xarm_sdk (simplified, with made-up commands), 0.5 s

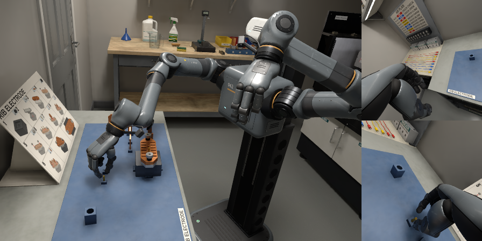R 742 36 58, -1 0 -100, 98 18 -1, 6, tips 17 31 124, 25 62 125, 6 44 75, -13 40 66. L 473 355 375, -1 0 -100, -88 -47 1, 35, tips 17 -21 124, 26 -72 125, 6 -72 124, -13 -40 67. Base. Camera 938 779 650, -49 -74 -45, -85 51 9
right.set_servo_cartesian([741.6, 36.1, 58.0, -179.7, -0.3, 100.4])
right.set_gripper_position(49)
right.move_thumb(16.7, 30.8, 123.8)
right.move_index(24.8, 61.6, 124.7)
right.move_middle(5.6, 44.1, 74.7)
right.move_ring(-13.1, 40.2, 66.5)
left.set_servo_cartesian([473.2, 354.9, 375.4, 179.7, 0.5, -62.0])
left.set_gripper_position(306)
left.move_thumb(17.0, -20.9, 123.5)
left.move_index(25.8, -72.0, 124.7)
left.move_middle(5.6, -72.0, 124.3)
left.move_ring(-13.1, -40.5, 66.6)
base.move(0.0, 0.0, 0.0)

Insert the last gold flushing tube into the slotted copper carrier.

right.set_servo_cartesian([742.1, 35.5, 40.6, -179.7, -0.3, 100.4])
right.set_gripper_position(54)
right.move_thumb(16.9, 30.8, 123.8)
right.move_index(25.1, 61.5, 124.7)
right.move_middle(5.6, 44.2, 74.3)
left.set_servo_cartesian([473.6, 354.9, 375.2, 179.7, 0.5, -62.0])
left.set_gripper_position(308)
left.move_thumb(16.6, -20.7, 123.5)
left.move_index(26.2, -72.0, 124.8)
left.move_middle(5.6, -72.4, 124.3)
left.move_ring(-13.3, -40.4, 66.7)
base.move(0.0, 0.1, 0.0)
